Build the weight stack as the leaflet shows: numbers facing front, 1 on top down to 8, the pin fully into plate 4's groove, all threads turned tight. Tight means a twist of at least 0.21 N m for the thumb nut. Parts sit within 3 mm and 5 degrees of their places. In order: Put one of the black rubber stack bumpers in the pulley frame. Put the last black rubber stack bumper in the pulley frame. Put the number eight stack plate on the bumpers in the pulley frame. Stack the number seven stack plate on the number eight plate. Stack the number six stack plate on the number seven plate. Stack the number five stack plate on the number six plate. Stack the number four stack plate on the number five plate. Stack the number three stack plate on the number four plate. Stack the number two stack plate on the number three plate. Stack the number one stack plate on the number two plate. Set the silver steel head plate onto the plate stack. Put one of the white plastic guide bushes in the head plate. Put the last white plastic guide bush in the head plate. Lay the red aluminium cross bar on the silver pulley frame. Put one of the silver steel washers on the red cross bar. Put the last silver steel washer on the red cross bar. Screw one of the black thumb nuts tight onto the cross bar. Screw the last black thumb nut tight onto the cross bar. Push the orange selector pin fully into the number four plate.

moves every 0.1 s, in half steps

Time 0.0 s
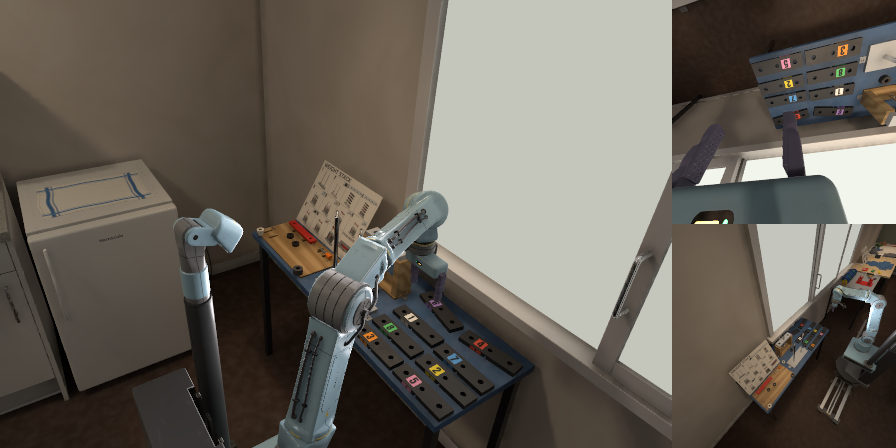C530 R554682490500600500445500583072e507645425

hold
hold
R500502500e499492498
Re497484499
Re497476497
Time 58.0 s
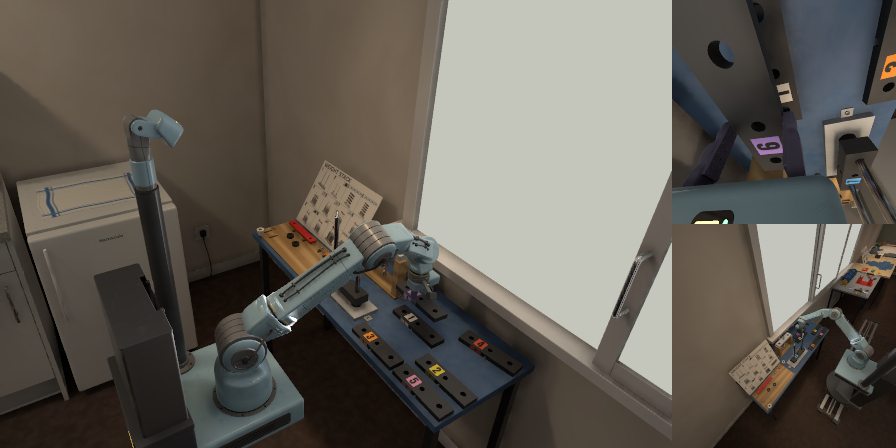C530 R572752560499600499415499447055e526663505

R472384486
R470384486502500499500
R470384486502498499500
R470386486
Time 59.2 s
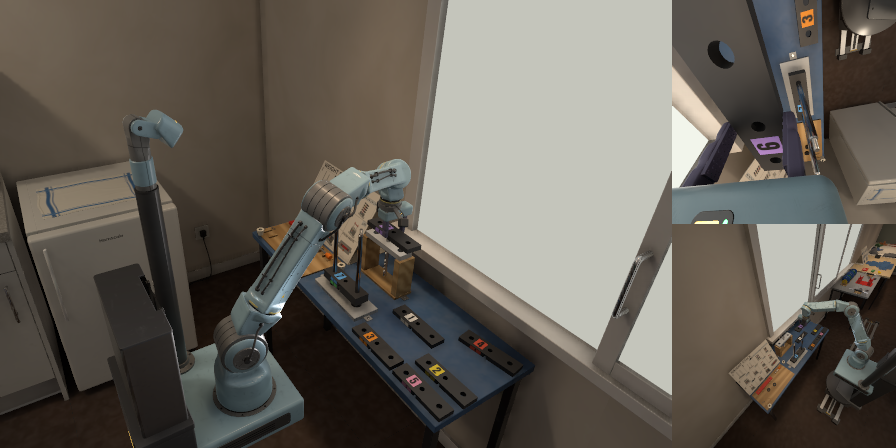C530 R543695570499600499416499446055e499636502

R437484587
R440492584
R453494565
R468492544
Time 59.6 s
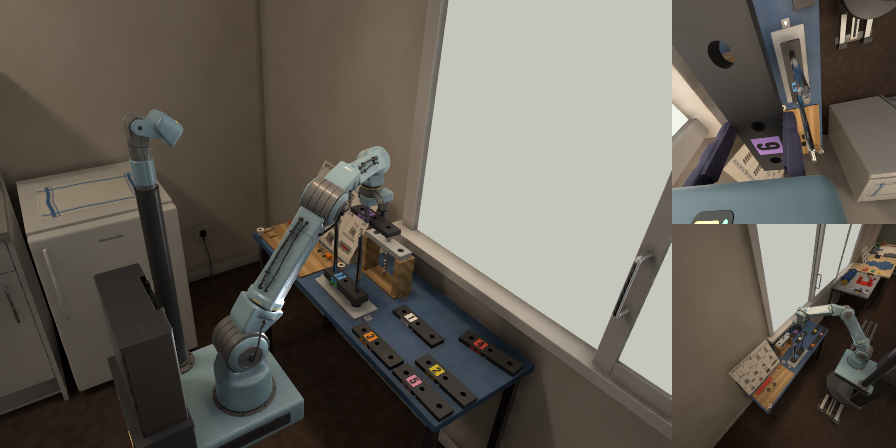C530 R530694587499600499416499445055e497640513

R485492521
hold
hold
R500492500503498497500
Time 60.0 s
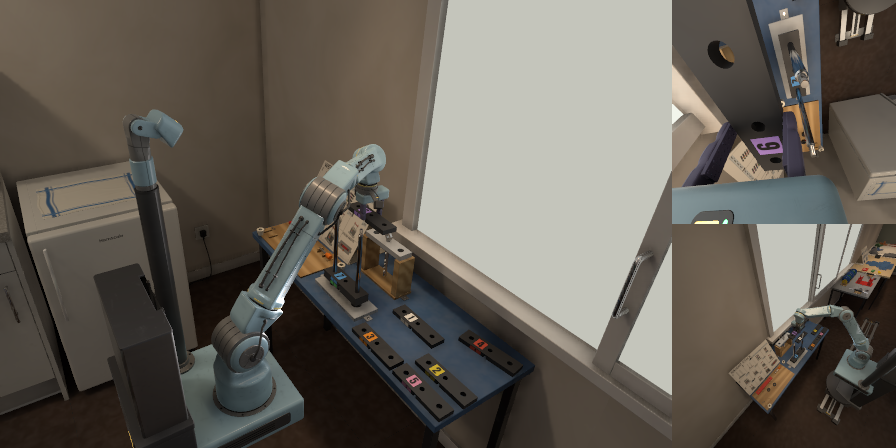C530 R529694589499600499416499446055e496640515

hold
R487492499
R464492502503500497500
R440492506504500494500
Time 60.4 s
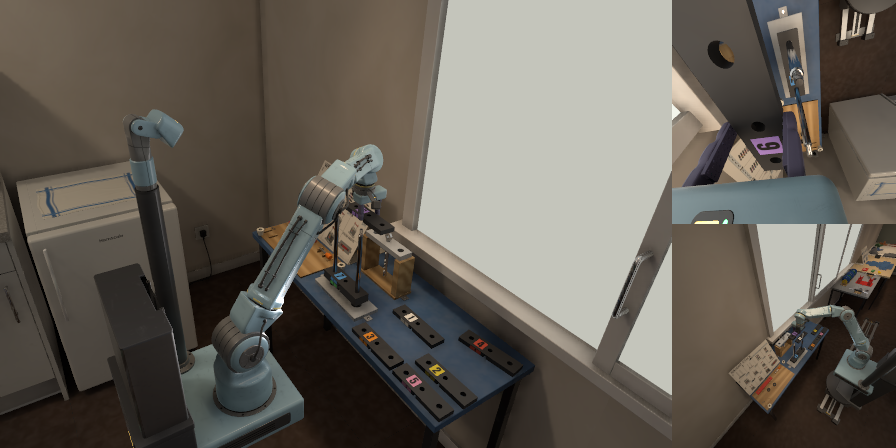C530 R525694590500600500416500445055e494639514

R423490508
R431500507502500495500
R454516504
R477532501
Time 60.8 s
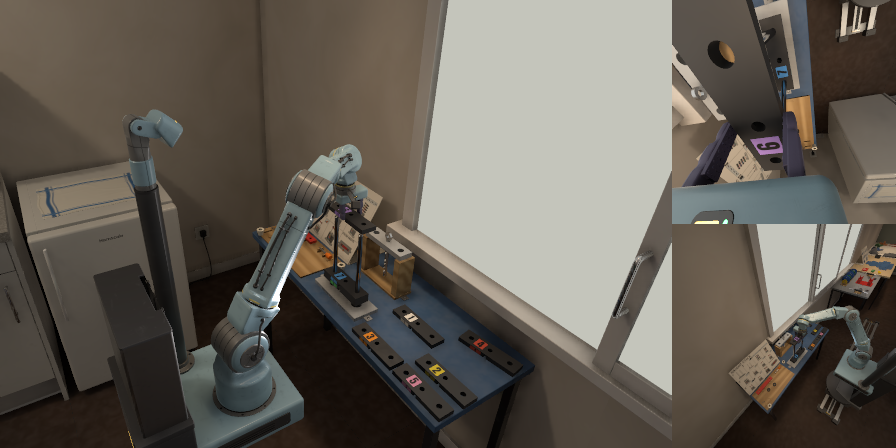C530 R512696591503600501417503445055e488635513

R493540499
R499548498
R502562499
R500582500
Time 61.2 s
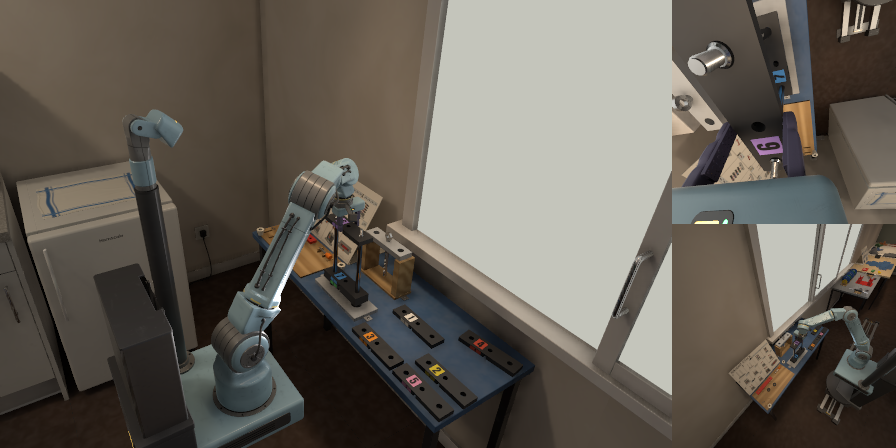C530 R511709591503600501417503445055e490637514

R499594498
R499600498e531530522
R499602498e532536526
R499604498e530538531
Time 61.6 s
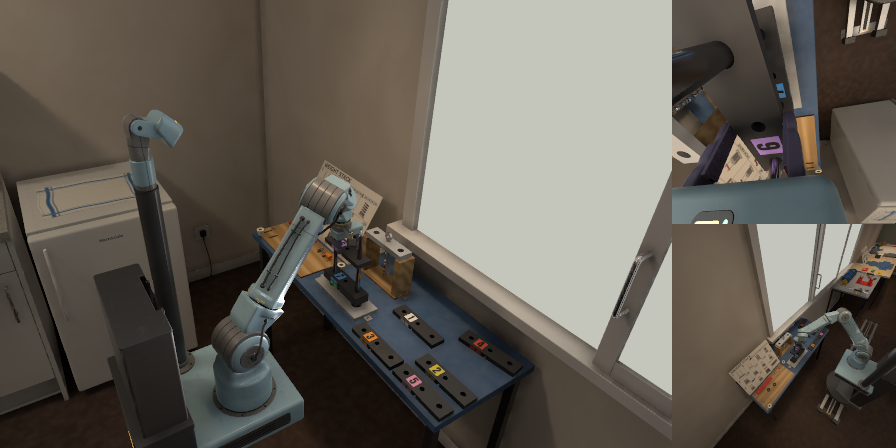C530 R511732591502600501416502445055e497643519

R499600498e525538535
R499590498e520538533
R497572497e514534529
R497550499e507524523
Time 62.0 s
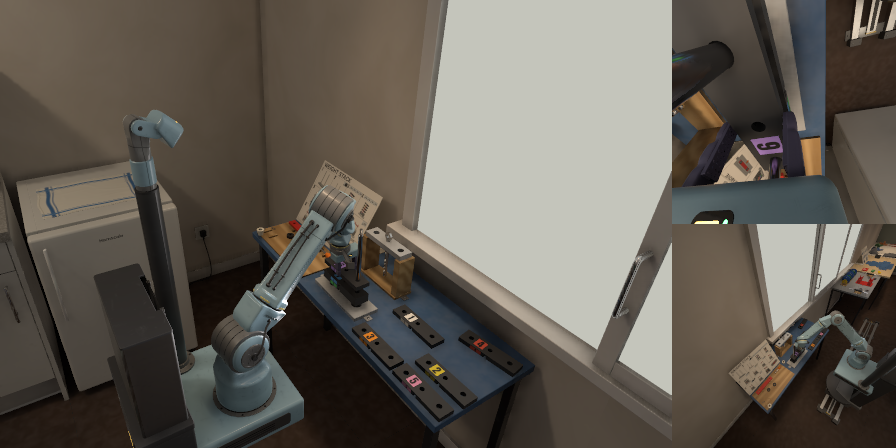C530 R511752591503600501416503445055e502652526

R497534497e505518517
R496522495e503512512
R496510495e499504507
Re498502505
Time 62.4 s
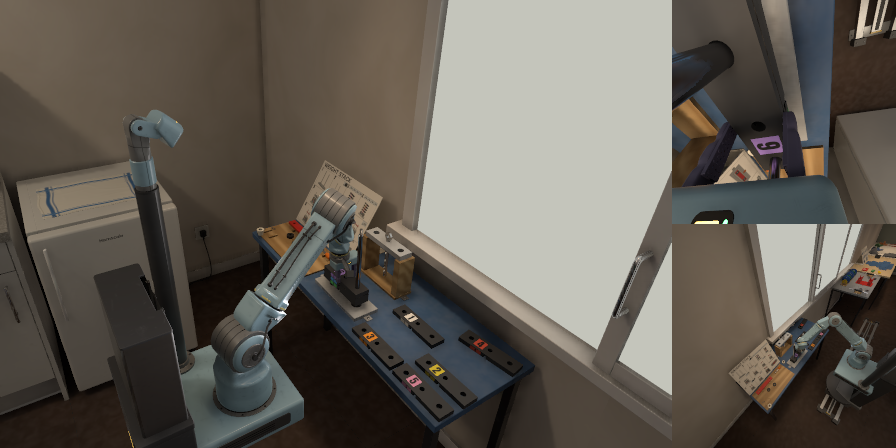C530 R511759592503600502416504445055e503655529

hold
hold
R491504495498500501510
R488504492498500501509
hold
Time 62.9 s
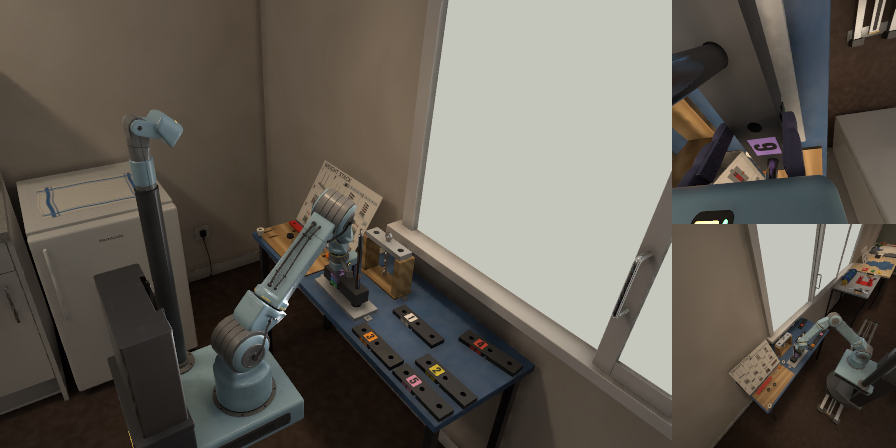C530 R510759591502600501416503445064e503655529

hold
hold
hold
hold
R496482491
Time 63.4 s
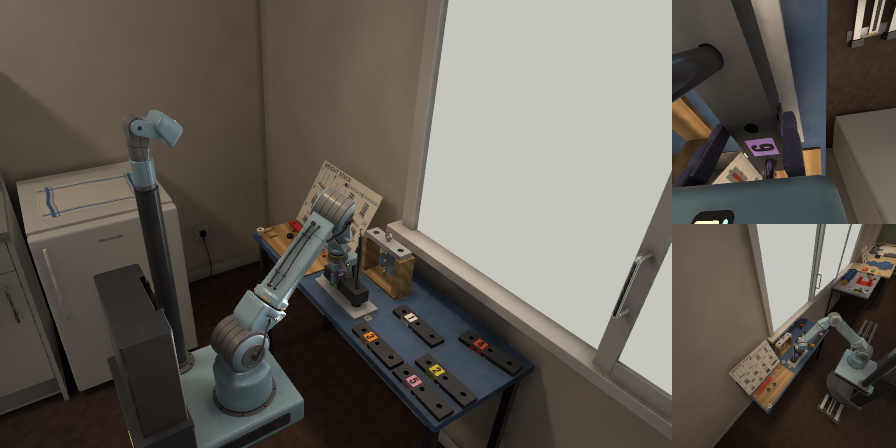C530 R509759590502600501416503445064e503654529

R489466479
R471470451
R458486424
R454498406
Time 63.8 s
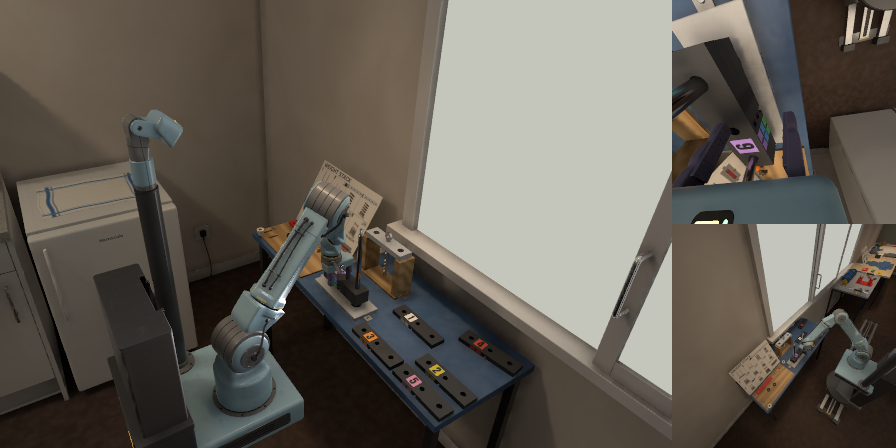C530 R503754578503600501417503445064e499646522

R463502401
R485504398
R510506400499500503500
R539510406
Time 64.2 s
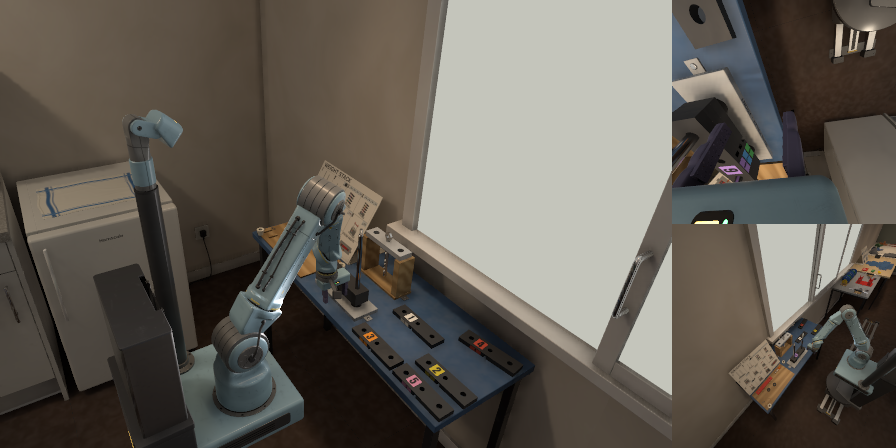C530 R502755556502600501417502445064e496638511

R557512413
R567514418
R568512419
R569512421
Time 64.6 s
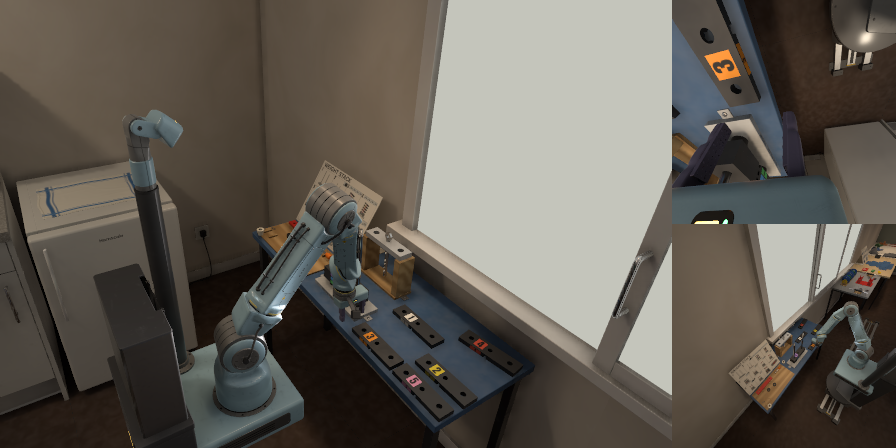C530 R516758539502600501417502445064e502637499

R569512421
R569512421498500501500
R571512421
R571512421
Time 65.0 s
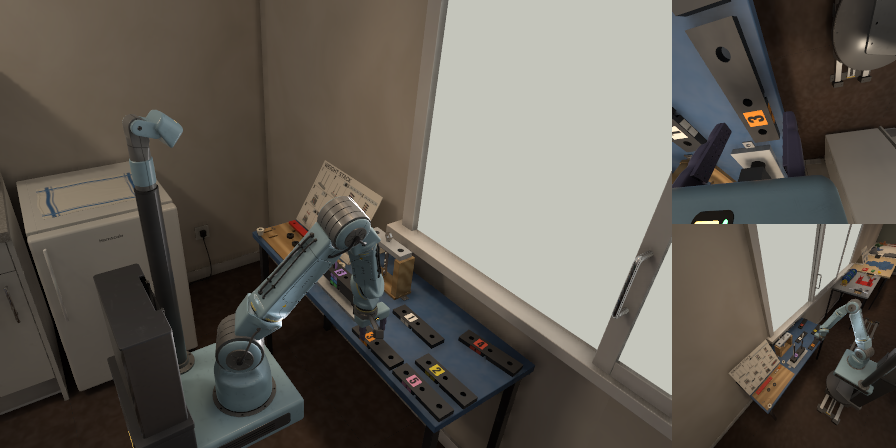C530 R530760524501600500417501445064e509639487

R569514421501500502500
R571512421
R569512421
R567512422
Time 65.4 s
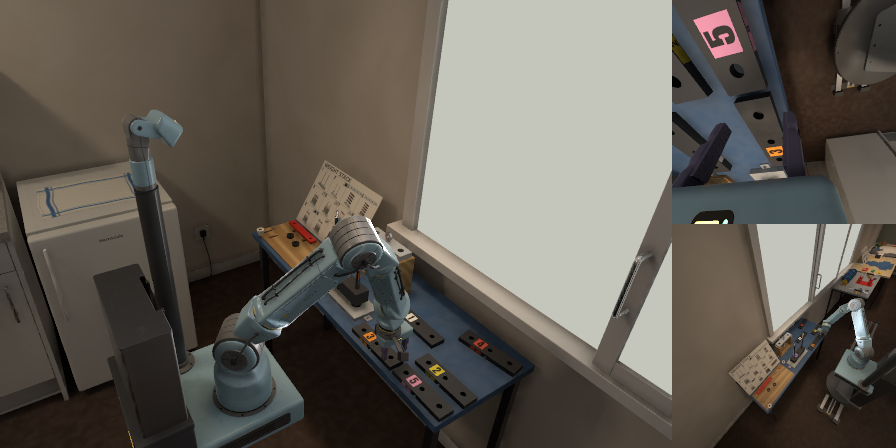C530 R547763504500600501417501445064e516644472

R570514423498500501500
R568512424
R562510431
R549508445
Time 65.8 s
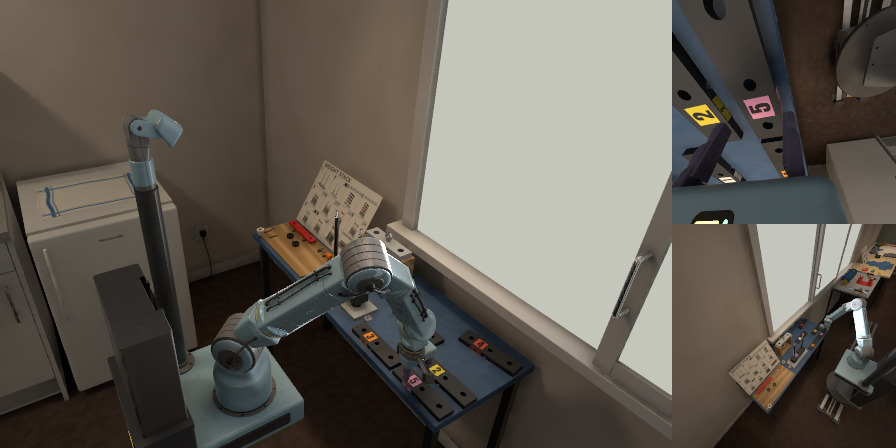C530 R561766488500600500416500445064e521650460

R536506461
R518504480
hold
hold
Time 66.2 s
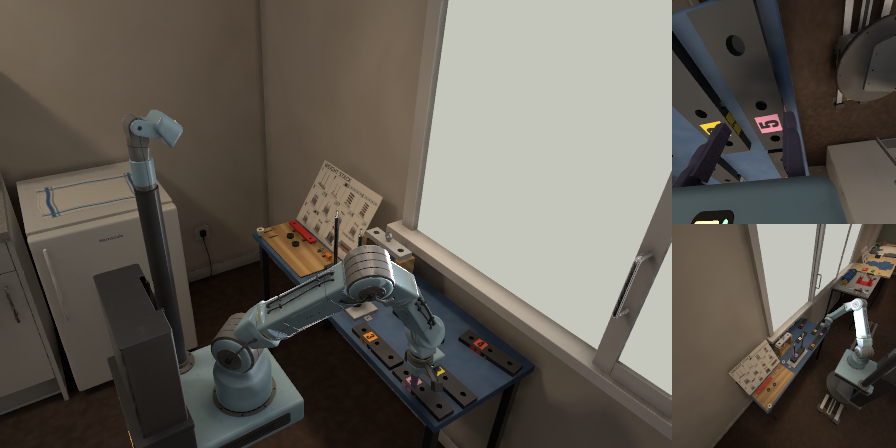C530 R564767485500600500416500445064e522652456

hold
R499514498
R499530498
R499538498
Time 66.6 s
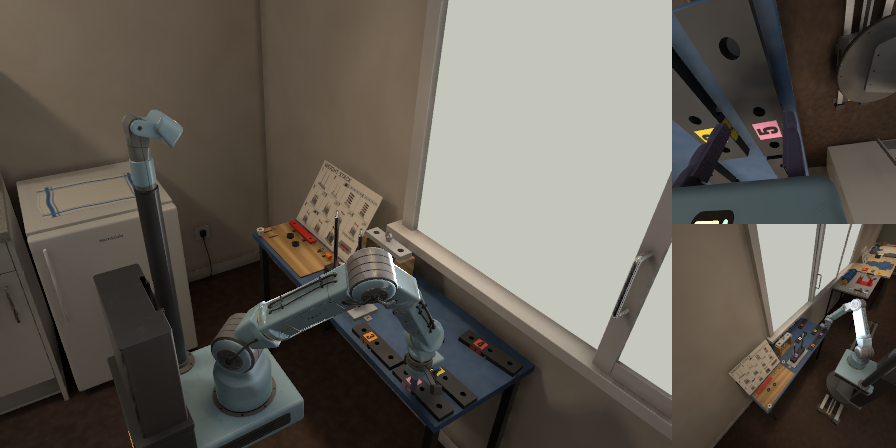C530 R564771484500600500417500445064e524654457

R499538498
R497534499
R500528500500500500492
R503516503
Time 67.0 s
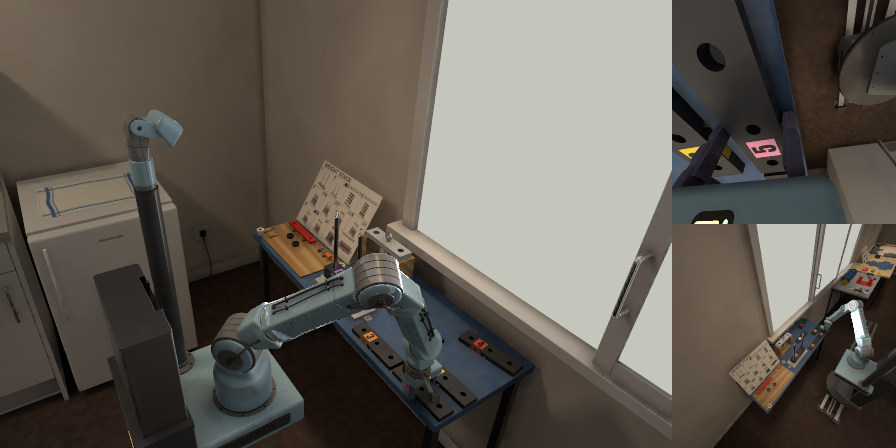C530 R564778484500600500416500445060e528658458

R506506504
R503500501
hold
hold
R500500500500500500460
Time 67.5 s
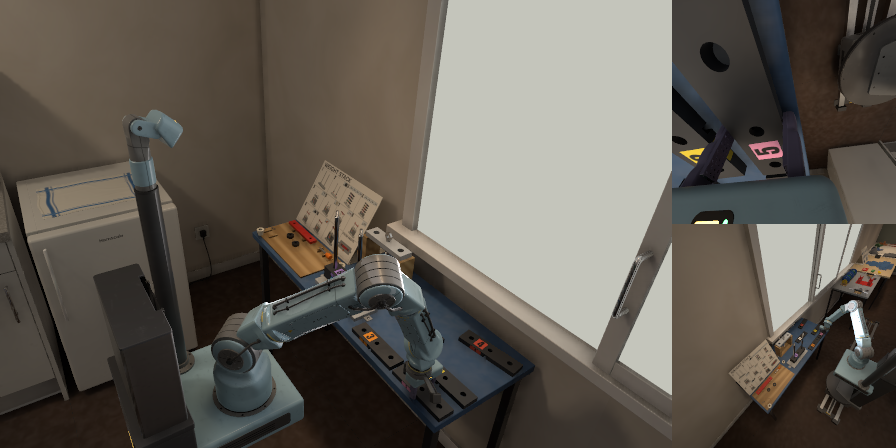C530 R565778485500600500416500445056e528659458

R500500500500500500460
R500500500500500500460
hold
hold
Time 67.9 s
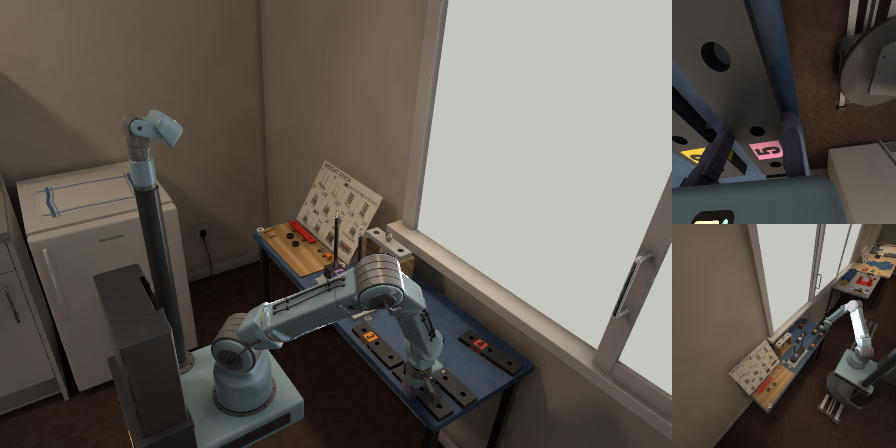C530 R565778485500600500416500445055e528659458

hold
hold
hold
R499476503
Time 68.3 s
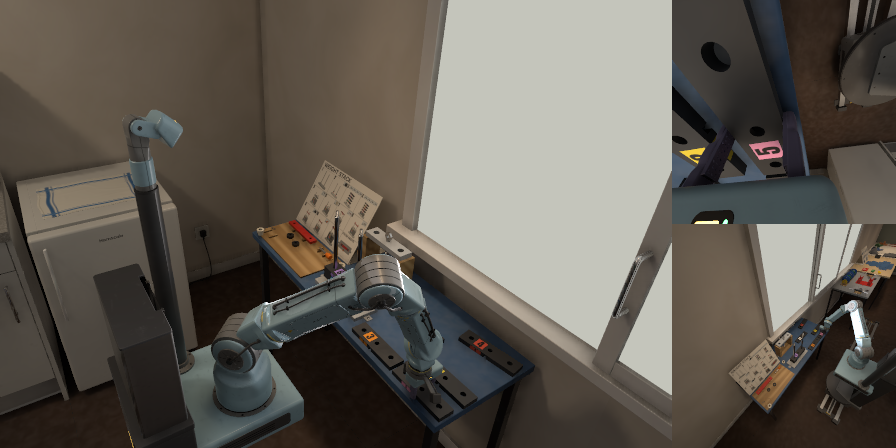C530 R565778485500600500417500445055e528659458

R493452509e475470491
R481430532
R466416553
R456418570
